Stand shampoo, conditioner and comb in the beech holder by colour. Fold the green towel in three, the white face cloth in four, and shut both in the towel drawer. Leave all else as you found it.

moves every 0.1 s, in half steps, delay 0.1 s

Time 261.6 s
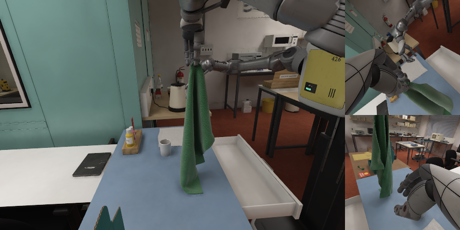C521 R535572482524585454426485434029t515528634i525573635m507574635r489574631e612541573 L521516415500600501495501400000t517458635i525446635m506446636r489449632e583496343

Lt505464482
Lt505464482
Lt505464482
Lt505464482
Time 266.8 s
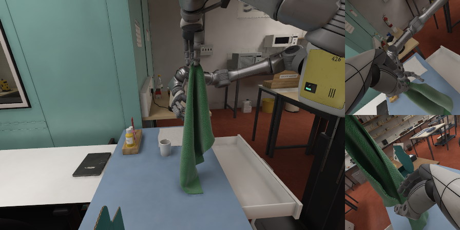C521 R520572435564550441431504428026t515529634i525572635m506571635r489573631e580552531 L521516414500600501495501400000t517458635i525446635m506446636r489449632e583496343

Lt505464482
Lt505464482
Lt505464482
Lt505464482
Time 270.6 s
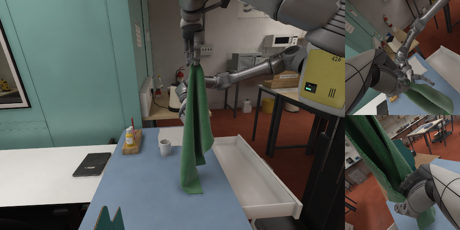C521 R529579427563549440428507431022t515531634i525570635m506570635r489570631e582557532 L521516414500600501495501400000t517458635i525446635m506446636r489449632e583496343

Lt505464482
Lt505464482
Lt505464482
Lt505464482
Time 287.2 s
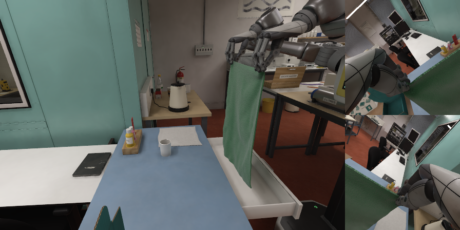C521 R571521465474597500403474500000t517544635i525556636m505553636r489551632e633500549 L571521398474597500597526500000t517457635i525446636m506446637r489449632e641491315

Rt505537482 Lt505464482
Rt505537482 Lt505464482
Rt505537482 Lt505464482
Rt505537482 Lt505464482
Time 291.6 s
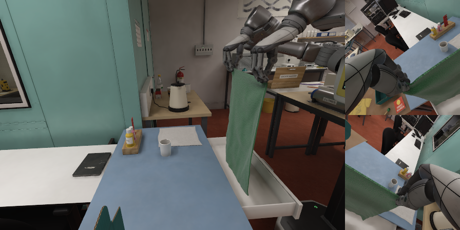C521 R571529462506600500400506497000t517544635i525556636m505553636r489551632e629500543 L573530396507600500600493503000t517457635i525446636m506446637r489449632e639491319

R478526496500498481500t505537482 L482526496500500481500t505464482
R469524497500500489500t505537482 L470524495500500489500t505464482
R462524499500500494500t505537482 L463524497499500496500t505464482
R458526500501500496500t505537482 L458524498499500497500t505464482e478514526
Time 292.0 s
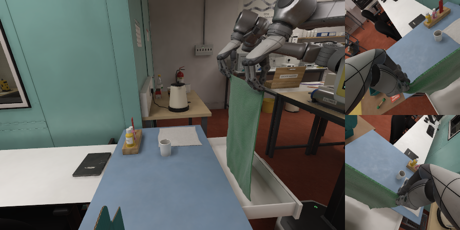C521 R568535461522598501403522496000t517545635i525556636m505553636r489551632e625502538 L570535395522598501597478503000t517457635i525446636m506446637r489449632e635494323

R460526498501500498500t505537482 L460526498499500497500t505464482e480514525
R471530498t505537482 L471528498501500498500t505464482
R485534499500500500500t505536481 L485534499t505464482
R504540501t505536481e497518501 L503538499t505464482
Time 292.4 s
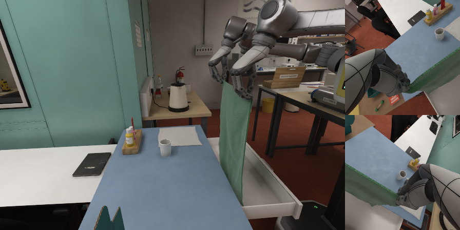C521 R558542461526597501403526496000t517545635i525556636m505553636r489551632e622506533 L560542395526596501596474503000t517457635i525446636m506446637r489449632e631497327

R519540500t505536481 L522542499t505464482
R535534502t505536482 L533534501t505464482
R545528504t505537482 L544528501t505464482
R554522504t505537482 L554524503499500497500t505464482
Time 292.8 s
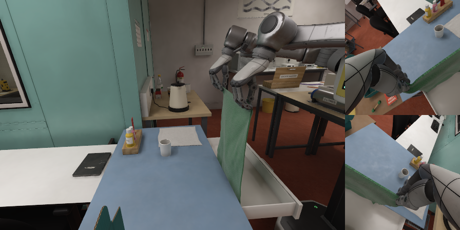C521 R560550461526597501403526496000t517545635i525556636m505553636r489551632e622510536 L562550395526597501597474503000t517457635i525446636m506446637r489449632e632501324

R563524503499500497500t505537482 L563526502t505464482
R571530504500500494500t505537482 L571530502499500496500t505464482
R577538504501500492500t505536482 L578536503500500494500t505464482e514510478
R582540504501500492500t505536482 L582540504501500492500t505464482e514510479
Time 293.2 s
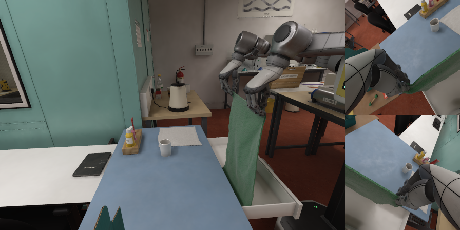C521 R572556461526597501404526496000t517545635i525556636m505553636r489551632e626513542 L574556396526596501596474503000t517457635i525446636m506446637r489449632e635504319

R583540505501500492500t505536482 L582540504501500492500t505464482e514512479
R583540505501500492500t505536482 L582540504501500492500t505464482
R583540505501500492500t505536482 L583540505499500491500t505464482
R582540504501500492500t505536482 L583540505499500491500t505464482
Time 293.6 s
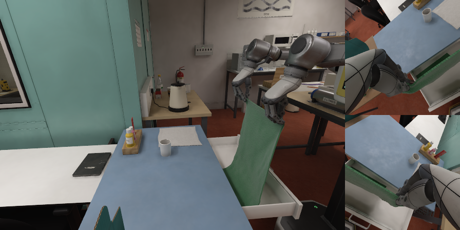C521 R592567462531595501405531496000t517545635i525556636m505553636r489551632e629517548 L594567396531595502595469503000t517457635i525446636m506446637r489449632e639506313

R575542504501500492500t505536482 L575542504501500492500t505464482
R556544503t505536482e505522508 L555544501t505464482
R525546501t505536482e503526503 L525548501t505464482e499518496
R481552500499500504500t505536482e499536497 L481552500499500504500t505464482e489536507
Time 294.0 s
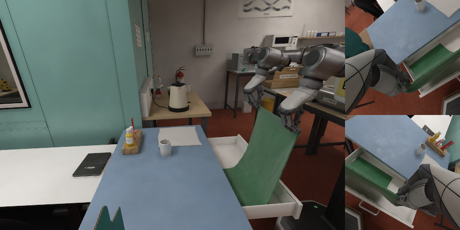C521 R607576463535594502406535496000t517545635i525556636m505553636r489551632e632522551 L610576397535594502594465504000t517457635i525446636m506446637r489449632e640511310

R447556500499500508500t505536482 L446554497499500508500t505464482
R433558497498500510500t505536482 L433558497498500510500t505464482
R431556496500500511500t505536482 L434558495498500510500t505464482
R433556497500500513500t505536482 L434556495500500513500t505464482
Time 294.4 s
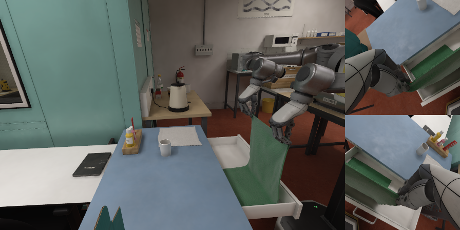C521 R598589462531595501405531496000t517545635i525556636m505553636r489551632e631530550 L600588397531595501595469504000t517457635i525446636m506446637r489449632e638520312

R435556498500500513500t505536482 L434554495500500513500t505464482
R434556500500502513500t505536482 L434556495500500513500t505464482
R433556497497502514500t505536482 L433558497500500513500t505464482e489542519
R433556497497500514500t505536482 L431558496500500513500t505464482e487540523
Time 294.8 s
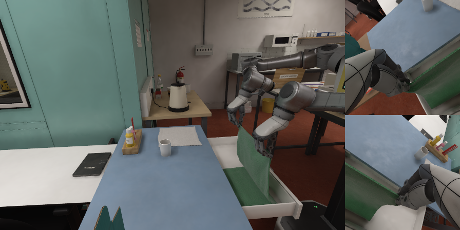C521 R585600462525597502403525496000t517545635i525556636m505553636r489551632e629539546 L587600396525597500597475504000t517457635i525446636m506446637r489449632e635530316

R432556499500500513500t505536482e492534474 L432556495499500515500t505464482e489542526
R432556499499500515500t505536482e492534469 L434556495499500515500t505464482e488544528
R435556498499500515500t505536482 L436556496500500513500t505464482e489546530
R439556499500500513500t505536482 L437556497500500513500t505464482e491546531
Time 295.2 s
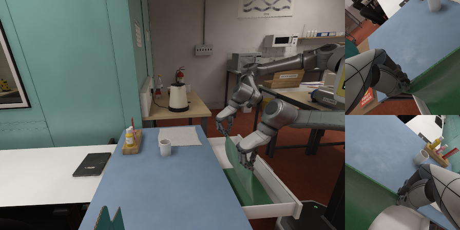C521 R567615461516599501401516496000t517545635i525556636m505553636r489551632e628547540 L570615396516599500599484503000t517457635i525446636m506446637r489449632e633538322

R454554498500500513500t505536482 L453556496500498513500t505464482e497548526
R500554500498500510500t505536482 L499554497500498511500t505464482e510548508
R545554504499500508500t505536482 L544556501501500509500t505464482e523548489
R568554505499500508500t505536482 L567554503499500508500t505464482e530550483
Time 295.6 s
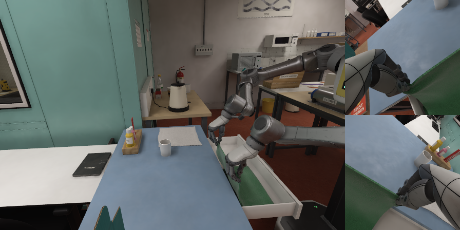C521 R558628461510600501401510496000t517545635i525556636m505553636r489551632e628555535 L561627395510600500599490504000t517457635i525446636m506446637r489449632e632547326

R573556505t505536482 L573554503500500506500t505464482e531552486
R571558502499502504500t505536482 L573558503501500504500t505464482e532552488
R571558504499502504500t505536482 L571560502499500504500t505464482e531550490
R573558505501500504500t505536482 L573558503t505464482e532550493
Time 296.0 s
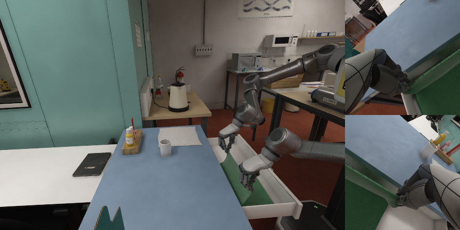C521 R573640461505600500400505496000t517545635i525556636m505553636r489551632e636565540 L576640396505600500600495504000t517457635i525446636m506446637r489449632e639558322

R573556503501498504500t505536482 L573556503501500503500t505464482e534548493
R575556504499500504500t505536482 L573556503501500504500t505464482e536548494
R575556504499500504500t505536482 L573556503499500504500t505464482e537550498
R573556503t505536482 L573558503499500504500t505464482e539548499
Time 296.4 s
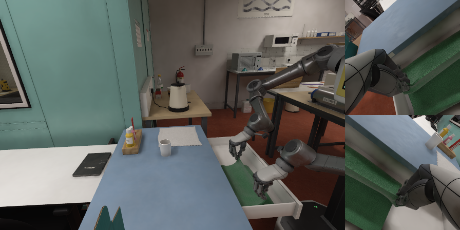C521 R589653462502600500400502496000t517545635i525556636m505553636r489551632e645576543 L592653396502600500600498504000t517457635i525446636m506446637r489449632e647569320

R564552504499500502500t505536482 L567552503t505464482e536544500
R539530504t505536482 L540530502t505464482e521526501
Rt505536482 L513508500500500500500t505464482e506506500
Rt505536482 L501500498t505464482e499498502
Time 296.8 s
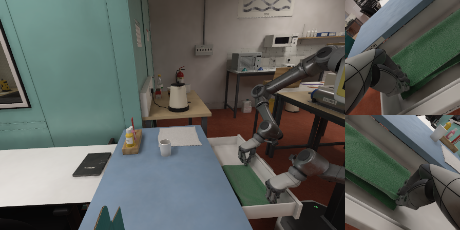C521 R602663463500600500400500496000t517545635i525556636m505553636r489551632e653583544 L605663397500600500600500504000t517457635i525446636m506446637r489449632e654578320

Rt505536482 Lt505464482e497498501
Rt505536482 Lt505464482
R502498501t505536482 Lt505464482
Rt505535482i495478490m500489494r500501500 Lt504465483i495519491m499512493
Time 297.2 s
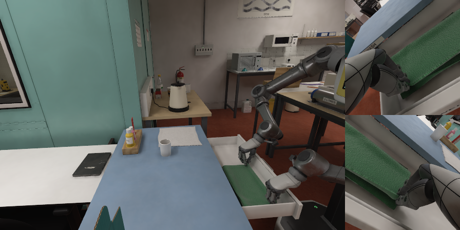C521 R602663463501600500400501496000t517545635i525556636m505553636r489551632e653583544 L605663397500600500600500504000t517457635i525446636m506446637r489449632e655578320

R501498503t502523489i497487494m501496496r500506500 Lt502477489i497511495m500505495r500495500
R501496503t500502496i499503498m501508498r500510500 L501498496t500497497i499495499m502492498r500490500
R503496503t498488499i499510500m500510498r500513500 L501496496t498510499i500488500m502486500r500480502
R503494503t498485500i500513499m500516500 L503494497t498513500i500484501m501484500r500486500
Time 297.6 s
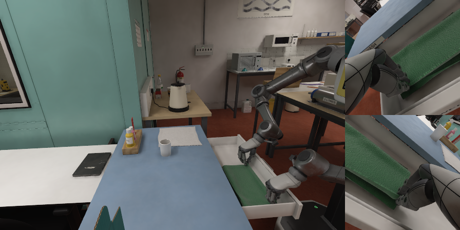C521 R602663463501600500400501496000t518545634i525558636m507555635r489556631e653583544 L605663397500600500600500504000t517457634i525444636m506445635r489444631e655578319

R503490503t497484501i500511499m500515501r500509500 L503490497t498514501i500487499m501488500
R501482503t499494500i500505499m500507501r500506500 L503482499t499505500i500495499m501495500r500498499
R502474501t500499500m500501501 L502474501i500500499m500500501
R504466499t500502500i500498500 L504466501t500499500
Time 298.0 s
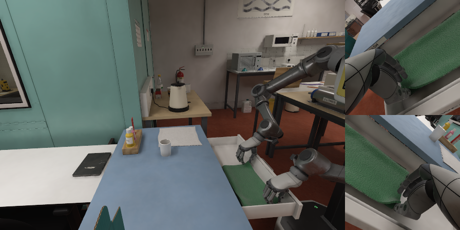C521 R602661464500600500400500496026t515529634i525571635m506572635r489569631e653582545 L605661396500600500600500504025t515470634i525429635m507429635r489430632e655577318

R504454501m500498500 L504452499m500501500e490476488
R503442503m500499500 L504440501e486468486
R498432506 L499434508e481468493
R491426512 L491428514e473464499
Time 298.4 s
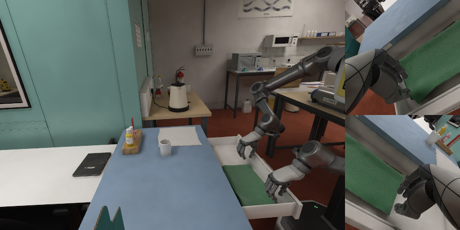C521 R603651464500600500400500496022t515531634i525569635m506570635r489570631e652578548 L605651396500600500600500504023t515469634i525430635m507430635r489430632e653572316

R484424520501500498500 L484424526501500498500e464462510
R476422530501500496500 L476422536499500496500e456462520
R473418535 L470418542499500496500e451460529
R470416536499500496500 L468416546e450458533
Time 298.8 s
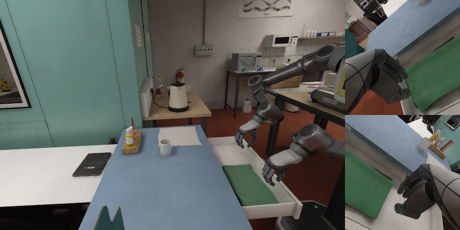C521 R599635468501600500400501496022t515531634i525569635m506570636r489570631e648567554 L602635401501600500600499504023t515469634i525430635m507430635r489430632e646564317

R468414535 L468414546499500497500e449454535
R468414535501500496500 L469414544499500496500e452456538
R469414538501500496500 L469414544499500496500e454452539
R470414536501500496500 L469414544499500496500e455448541
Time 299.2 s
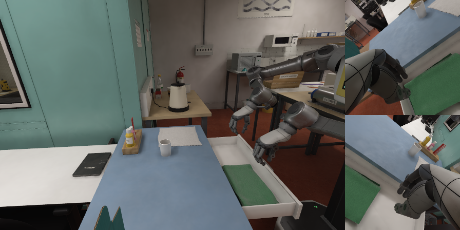C521 R592616476504600500400504496022t515531634i525569635m506570636r489570631e646551561 L594616411504600500600496504023t515469634i525430635m507430635r489430632e636554325

R468414535501500496500 L468414546e459448543
R468414535499500496500 L468414546501500496500e463448544
R470414536499500496500 L469414544e467450545
R473422533 L473422539501500498500e472456543
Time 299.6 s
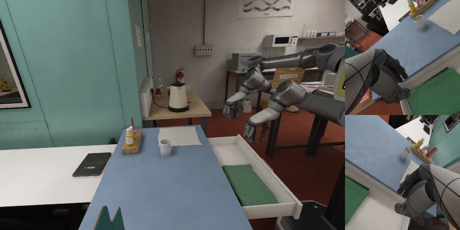C521 R585598485507600500400507496022t515531634i525569635m506570636r489570631e647535566 L587598422507600500600493504023t515469634i525430635m507430635r489430632e627543334

R485452518501500498500 L484454522e484470522
R497484503 Le495492509
L501498496500500500500
hold
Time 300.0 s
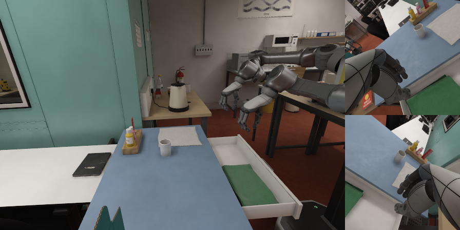C521 R581588490509600500400509496022t515531634i525569635m506570636r489570631e648527568 L583587427509600500600491504023t515469634i525430635m507430635r489430632e623536340

hold
hold
hold
L503498499
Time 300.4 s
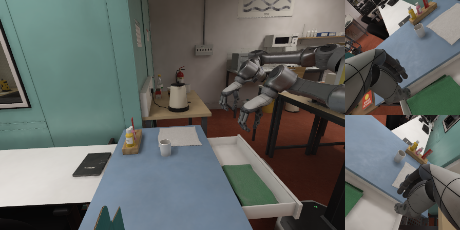C521 R581588490509600500400509496022t515531634i525569635m506570636r489570631e648527568 L583587427509600500600491504023t515469634i525430635m507430635r489430632e623536340

hold
hold
B500499500
B503495500
B509487500
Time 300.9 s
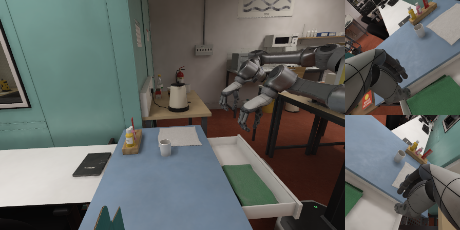C521 R581587490509600500400509496022t515531634i525569635m506570636r489570631e648527568 L583587428509600500600491504023t515469634i525430635m507430635r489430632e623536340

B516477500
B522468499
B527461499
R500500506 L500500506 B530456499
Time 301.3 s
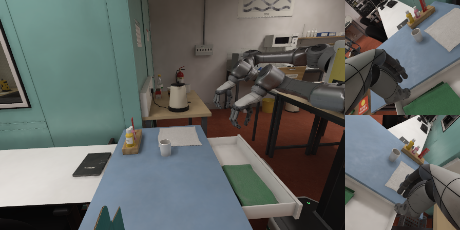C521 R573587501509600500400509496022t515531634i525569635m506570636r489570631e641527577 L575587438509600501600491504023t515469634i525430635m507430635r489430632e616536349

B533451499
B536448499
B537447499
B537447499
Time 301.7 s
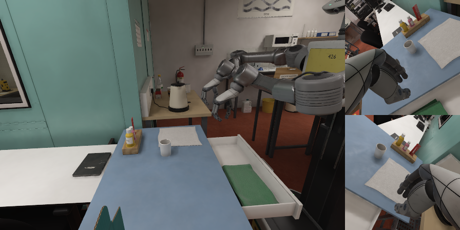C521 R557587523509600500400509497022t515531634i525569635m506570636r489570631e627527598 L559587461509600500600491504023t515469634i525430635m507430635r489430632e600536370

B536448499
B533451499
B530456499
B525463499
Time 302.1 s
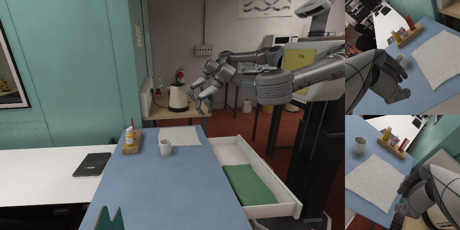C521 R541588546509600500400509497022t515531634i525569635m506570636r489570631e611527621 L543588484509600500600491503023t515469634i525430635m507430635r489430632e584536393

B520471500
B515479500
B508488500
hold
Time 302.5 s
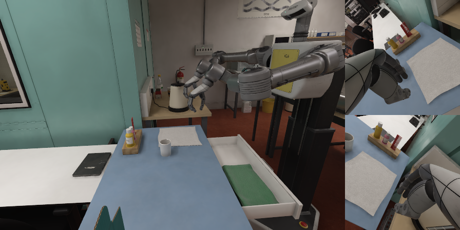C521 R533588557509600500400509497022t515531634i525569635m506570636r489570631e601527634 L534588495509600500600491503023t515469634i525430635m507430635r489430632e574536406

hold
hold
hold
hold
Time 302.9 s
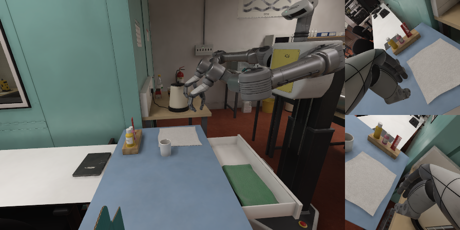C521 R533587557509600500400509497022t515531634i525569635m506570636r489570631e601527635 L535587494508600500600492503023t515469634i525430635m507430635r489430632e574536407

hold
hold
hold
hold
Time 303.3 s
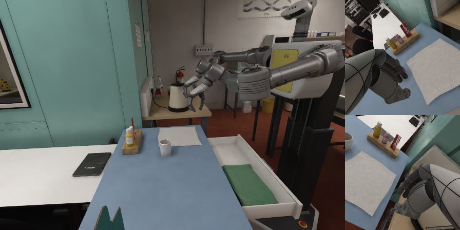C521 R533588557509600500400509497022t515531634i525569635m506570636r489570631e601527635 L534588495509600500600491503023t515469634i525430635m507430635r489430632e573536407

hold
R481534493t499497501i500504501m500504500r500504500 L481534500t499504500i500497500m500496500r500496500
R460568486501500503500t499493500i500507501m500507500r500507500 L460568498499500502500t499507500i500493500m500493500r500492500
R453582483501500504500t498490500i500510500m500510500r500510500 L450582497501500504500t498510500i500490500m500490500r500490500
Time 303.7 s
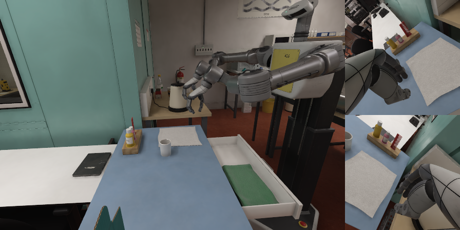C521 R530592556509600500400509497026t515530634i525571635m506572636r489572631e600529634 L532593495509600500600491503027t515471634i525428635m507428635r489428632e574538408

R453582483t498490500i500510500m500509500r500510500 L453582496t499509500i500491500m500491500r500491500e505544515
R457580482501500504500t499494500m500506500 L457580495501500504500e505540517
R457580482500500506500r500503500 L456578497502500507500e505542521
R457580484 L455578496
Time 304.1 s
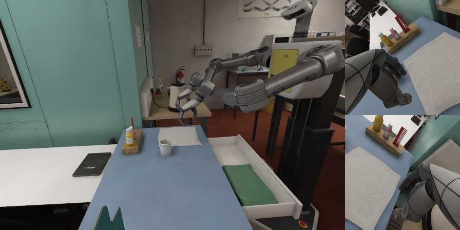C521 R519611553507600500400507497046t513520634i525582636m506582636r489583631e594542627 L521611495507600500600493503046t513480634i525418635m507418635r489418632e574547411

R455580484501500504500e481554457 L455580496501500504500
R457580484500500506500e479552452 L454578498500500506500
R459576485 L458576498
R471570487 L469568497
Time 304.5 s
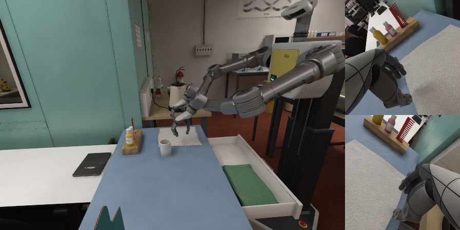C521 R508628550504600500400504497047t513519634i525583636m506582636r489583631e590553618 L510628495505600499600496503047t513481634i525418635m507418635r489417632e576556417

R482562491 L482560498502500505500
R493554495501502504500 L492552499
R501546498 L499548497e508524520
R503528499499500502500 L503528499
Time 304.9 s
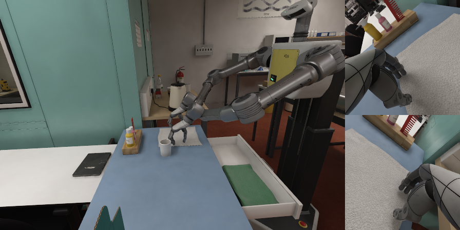C521 R504640549503600500400503497047t513519634i525583636m506582636r489583631e589562611 L506640495503600500600497503047t513481634i525418635m507418635r489417632e578564423

hold
Li500499501
Rm500502500 Lm499499501
Rt500503500i500499500m500499500r500498500 Lt500498500i500500501m499501501r500502500
Rt501506500i500495500m500496500r500495500 Lt501495500i500504500m500504500r500506500
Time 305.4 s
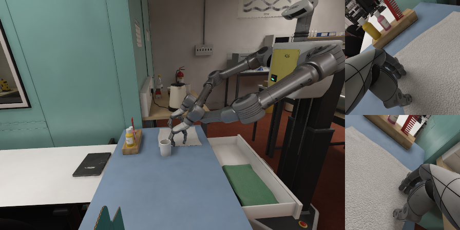C521 R504643549502600500400502497046t513519634i525582635m506582635r489583631e589564610 L506643495501600500600499503047t513481634i525418635m506418635r489417632e578565424

Rr500495500 Li500505500
Rt501505500i500495500m500496500r500495500 Lt501495500i500506500m500505500r500506500
Rt501505500i500495500m500496501r500495500 Lt501496500i500505500m500504501r500506500
Ri500495500m500496501r500495500 Lt501496500i500506500m500504501r500506500
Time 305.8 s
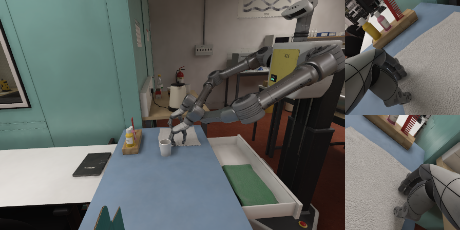C521 R504643549502600500400502497037t514525634i525578635m506577635r489577631e589565609 L506643495501600501600499503038t514476634i525423636m507422635r489424632e578566424

Rt501505500i500495500m500496500r500495500 Lt501496500i500506500m500504500r500506500
Rt501505500i500495500m500495500r500495500 Lt501496500i500506500m500505500r500506500
Rt501505500i500495500m500495500r500495500 Lt501496500i500506500m500505500r500506500
Rt501505500i500495500m500495500r500495500 Lt501496500i500506500m500504500r500506500
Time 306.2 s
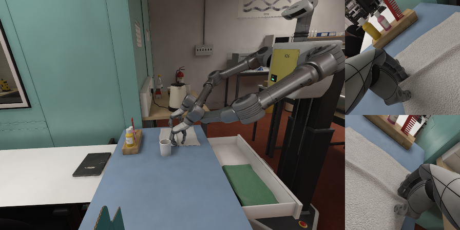C521 R504643549502600500400502497026t515530635i525572635m506572635r489571631e589564609 L506643495501600501600499503028t515472634i525429636m507428635r489432632e578566424

Rt501505500i500495500m500495500r500495500 Lt501496500i500506500m500504500r500506500
Rt501505500i500495500m500495500r500495500 Lt501495500i500506500m500504501r500506500
Rt501506500i500495500m500495500r500495500 L503506497t501495500i500506500m500504501r500506500
Rt501506500i500495500m500495500r500495500 Lt501495500i500506499m500504500r500506499
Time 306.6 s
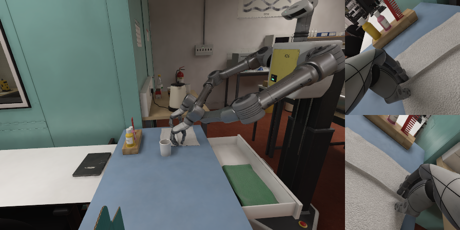C521 R504643549502600500400502497015t516534635i525566635m506566635r489564632e589564609 L506643495502600501600498503017t516468634i525436636m507433635r489440632e578566424

Rt501506500i500495500m500495500r500495500 Lt501495500i500507500m500505500r500506499
Rt501506499i500495500m500495500r500494500 Lt501495500i500506500m500505500r500506500
Rt501507499i500495500m500495500r500494500 Lt501494500i500506500
Rt501507499i500495500m500495500r500494500 Lt501493500i500508498m500505500
